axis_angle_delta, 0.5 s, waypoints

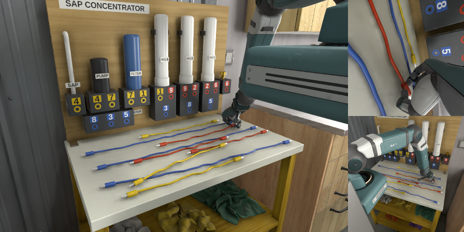R 611 -296 4, 6 -52 -85, 99 14 -1, 2, tips 18 34 105, 18 58 107, 6 44 64. Camera -136 478 404, 82 -48 -32, -51 -86 1

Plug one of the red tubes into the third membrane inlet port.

position: 0.2 0.0 5.1; rotation: -0.43 0.55 0.71 14.6; gripper: 0.0; thumb: 0.0 0.6 -0.3; index: 0.1 -0.7 -0.4; middle: 0.0 0.1 -0.1
